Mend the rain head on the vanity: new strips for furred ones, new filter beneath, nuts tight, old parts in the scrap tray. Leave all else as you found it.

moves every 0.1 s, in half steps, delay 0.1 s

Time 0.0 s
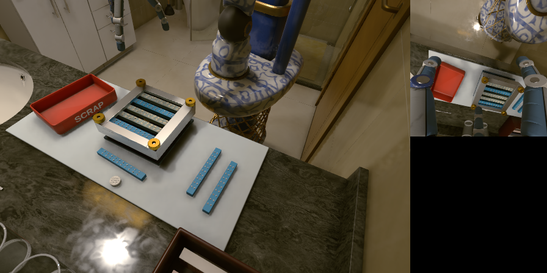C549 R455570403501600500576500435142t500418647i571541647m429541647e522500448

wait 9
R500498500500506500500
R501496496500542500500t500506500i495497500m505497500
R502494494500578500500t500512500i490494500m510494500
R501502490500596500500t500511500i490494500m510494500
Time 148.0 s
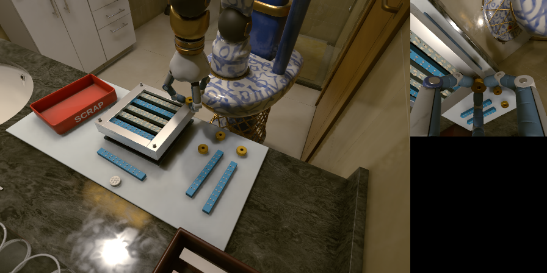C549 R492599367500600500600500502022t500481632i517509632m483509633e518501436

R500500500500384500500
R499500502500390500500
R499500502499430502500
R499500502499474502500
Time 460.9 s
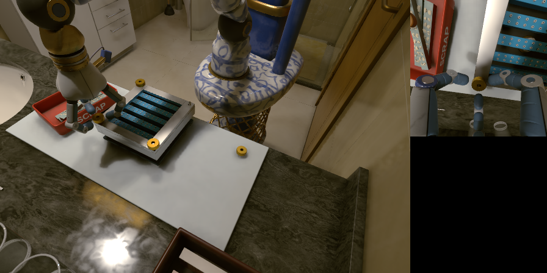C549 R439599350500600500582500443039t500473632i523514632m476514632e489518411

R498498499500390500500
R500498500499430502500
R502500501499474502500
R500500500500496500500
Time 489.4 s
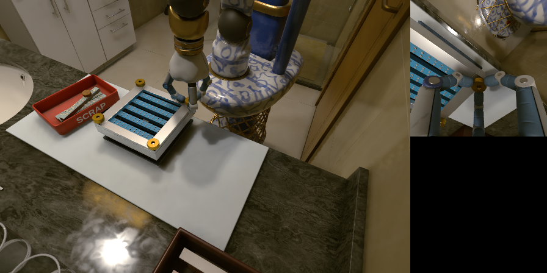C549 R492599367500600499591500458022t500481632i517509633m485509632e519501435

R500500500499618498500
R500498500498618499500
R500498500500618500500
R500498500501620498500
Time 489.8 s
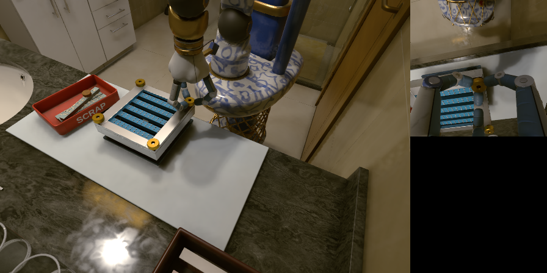C549 R492599367500600499527499404022t500481632i517509633m484509632e519501435

R500498500499620498500
R500498500498618499500
R500498500500618500500
R500498500500618500500
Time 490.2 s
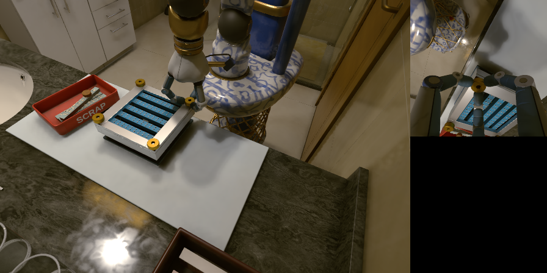C549 R492599367500600499443499418022t500481633i517509633m484509632e519501435

R500498500498618499500
R500498500498618499500
R501498498498618499500
R501498498498618499500
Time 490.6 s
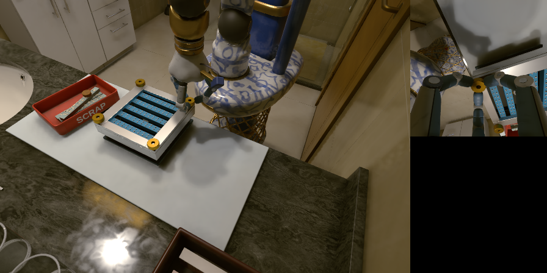C549 R492599367499600500400499501022t500481633i517509632m484509632e520501435

R500498500499620498500
R498498499499620498500t500503498i496499499m505497497
R498498499500618500500
R500498500500618500500
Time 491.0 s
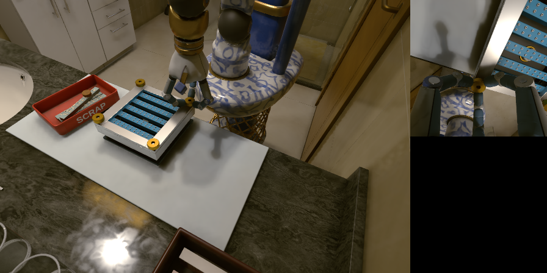C549 R492599367500600500428500570022t500481632i516509632m484509632e520501435

R500500500498618499500
R498500499498592499500
R498498499500546500500
hold
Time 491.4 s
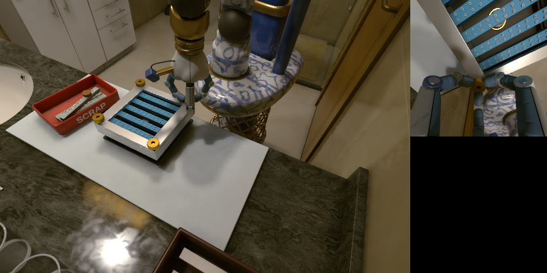C549 R492599367499600499504501600021t500481632i516509633m484509632e520501435

hold
R498498499500496500500t500502499i498499499m503497498
R498498499500484500500t500501499i499500499m501499499
R498500499500446500500t500499500i501500500m500501500
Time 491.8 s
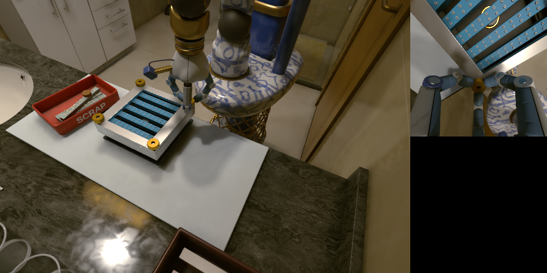C549 R492599367499600500505500600022t500481632i516509633m483509633e520501435

R500500500502408501500t500498500i501500500m499501500
R500500500502390501500t500498500i502501500
R500500500502386501500t500497500i503501500m499501500
R499500502500386500500t500495500i506503500m496503500
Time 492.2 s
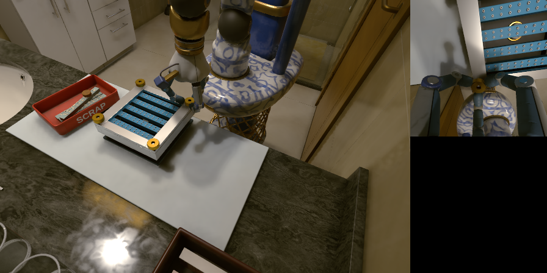C549 R492599367499600500450500587025t500479632i517510633m481510633e520501435

R500500500500386500500t500494500i506503499m494504499
R500498500502386501500m496503499
R500498500502386501500m498502500
R500500500502386501500
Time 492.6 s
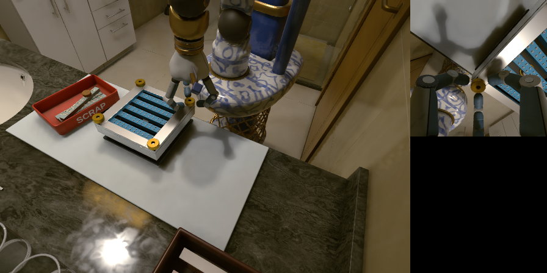C549 R492599367500600500402500521037t500473632i523513632m477513632e520501435

R500500500500386500500
R500500500500388500500
R500500500500388500500
R500500500501386502500
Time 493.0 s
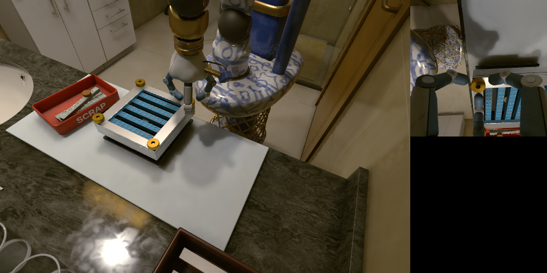C549 R492599367500600500418500442039t500473632i524514632m476514633e519501435

R500500500501386502500
R500500500502386501500
R500500500502386501500
R500500500500386500500
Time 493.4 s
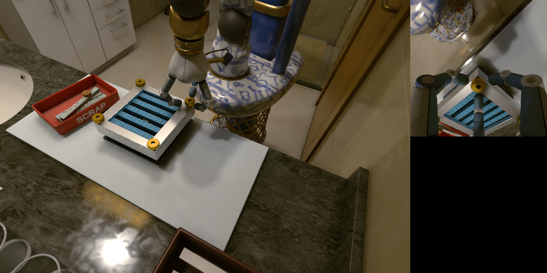C549 R492599367500600500499500400039t500473632i524514632m476514633e519501435

R500498500500388500500
R498498499501388502500
R500500500501386502500
R500500500502386501500
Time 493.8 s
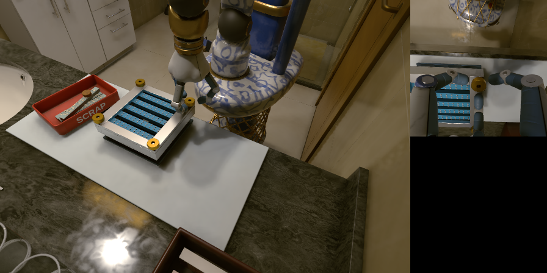C549 R491599367499600500573500432039t500473632i524514632m476514633e519501435

R500500500500386500500
R500500500500386500500
R500500500501386502500
R500500500501386502500
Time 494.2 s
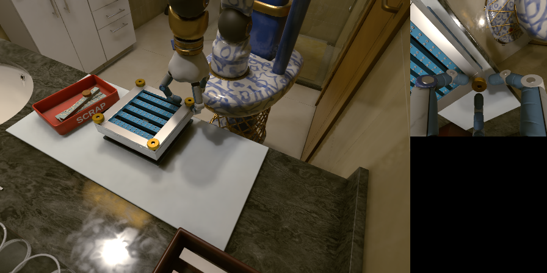C549 R492599367500600500600500498039t500473632i524514632m476514633e519501435

R500500500500394500500
R500498500500434500500
R500498500500476500500
R500500500
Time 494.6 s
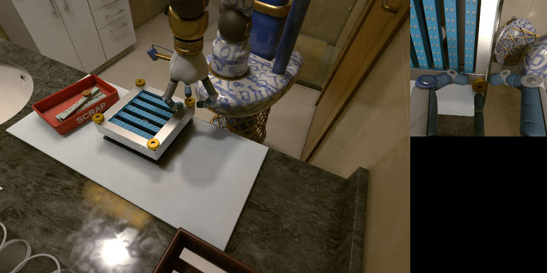C549 R491599367500600500578500563039t500473632i524514632m476514633e518501435

hold
hold
hold
Rt500506500i496498500m504497500
hold
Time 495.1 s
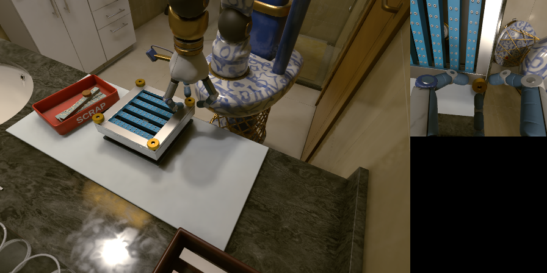C549 R491599367500600500577500564039t500473632i524514632m476514633e518501435

Rt500505500i496498500m504497500
Rt500503500i496498500m505497500
Ri496498500
Rt500503500i496498500m505498500
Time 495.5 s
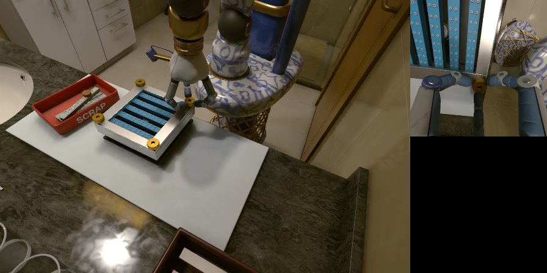C549 R491599367500600500577500564025t500479632i518511632m482510633e518501435

Rt500503500i500500501m501500500
Rt500504500i501500500
Rt500501500m500500499
Rt500500499i496497498m504497498
Rt500501498i493496496m507496496
Rt500502498i494497497
R500498500500524500500
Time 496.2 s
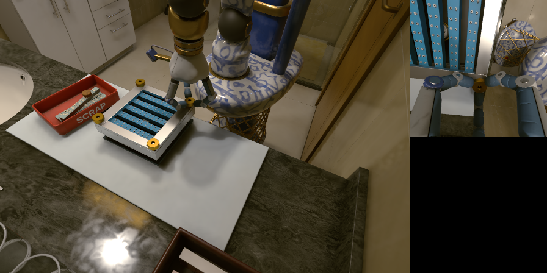C549 R492599367500600500577500564022t500482632i517510632m484509633e518501435

R500498500500570500500
R500500500500602500500m505498498
R500500500498612499500
R500498500498614499500
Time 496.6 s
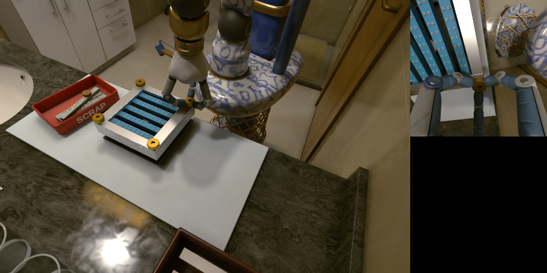C549 R492599367499600500596500526021t500482632i518509632m485509633e519501435

R500498500501614498500i494499498
R500500500501614498500
R500500500500616500500
R500500500500614500500m504497497
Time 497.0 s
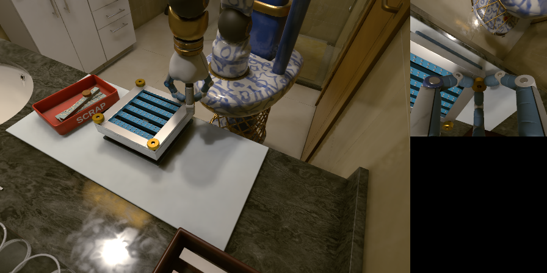C549 R491599367500600500578500437021t500482632i518509633m485509633e519501435

R501500498498614499500
R501500498498614499500
R500500500500614500500
R500500500501614498500
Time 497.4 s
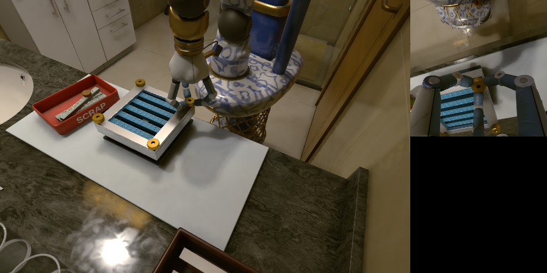C549 R492599367500600500506500400021t500481632i517509632m485508633e519501435

R500500500498614499500
R501500498498614499500
R501500498498614499500
R501500498501616498500
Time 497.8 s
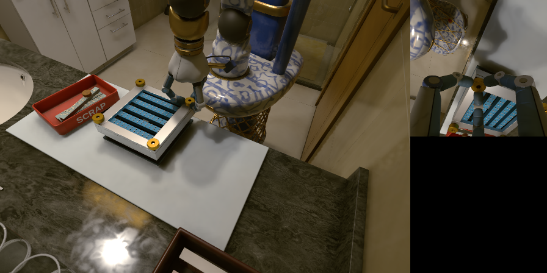C549 R492599367500600500437500422021t500481632i517509632m484508633e519501435

R500500500500614500500
R501500498500614500500
R501498498498614499500
R500500500498614499500
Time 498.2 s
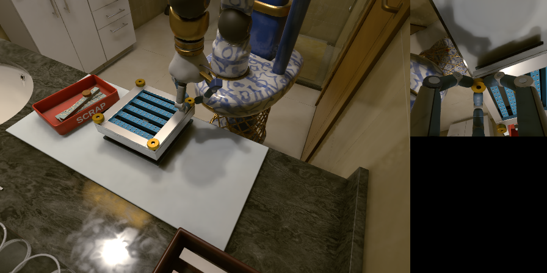C549 R492599367500600500400500505021t500481632i516509632m484509633e519501435

R500500500500614500500
R500500500500614500500
R500500500498616499500m504496498
R500500500498616499500
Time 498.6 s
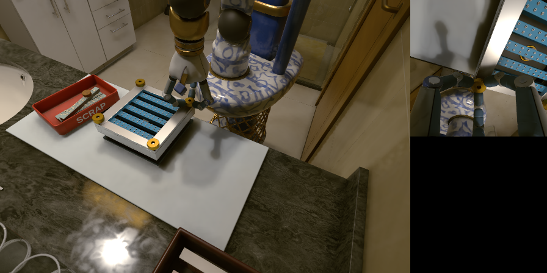C549 R492599367500600500437500578021t500482632i516509633m484509633e520501435

R500500500501614498500
R500500500501588498500
R500500500500544500500
hold
